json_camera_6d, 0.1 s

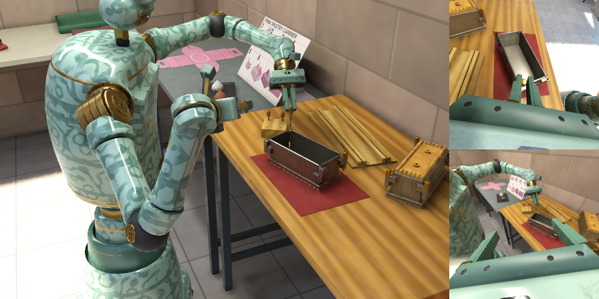R -1 -94 1097, 27 -16 95, 95 -12 -29, 110. L 207 -134 1495, 9 95 -31, -100 7 -6, 11. Base. Camera 799, -4 -87 -50
{"right": {"position": [-0.001, -0.094, 1.097], "rotation": [-0.165, -0.979, -0.117, 0.948, -0.124, -0.294], "gripper": 0.110}, "left": {"position": [0.207, -0.134, 1.495], "rotation": [0.035, -0.318, -0.947, -0.995, 0.075, -0.062], "gripper": 0.011}, "base": [0.000, 0.000, 0.000]}

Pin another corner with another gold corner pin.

{"right": {"position": [-0.001, -0.094, 1.097], "rotation": [-0.165, -0.979, -0.117, 0.948, -0.125, -0.294], "gripper": 0.110}, "left": {"position": [0.206, -0.132, 1.497], "rotation": [0.028, -0.320, -0.947, -0.995, 0.077, -0.056], "gripper": 0.000}, "base": [0.000, 0.000, 0.001]}
